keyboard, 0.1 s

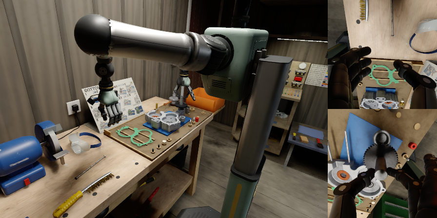R 147 436 1213, 1 100 0, 99 -1 -12, 18, tips 0 -21 144, 23 82 144, 0 14 146, -23 83 143. L -236 399 762, 1 100 0, -79 1 61, 42, tips 0 31 144, 23 -30 146, 0 -29 146, -23 -29 146. Base. Camera 632, 2 40 92, 100 -4 0

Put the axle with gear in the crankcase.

R> a12 f2 s20 x15
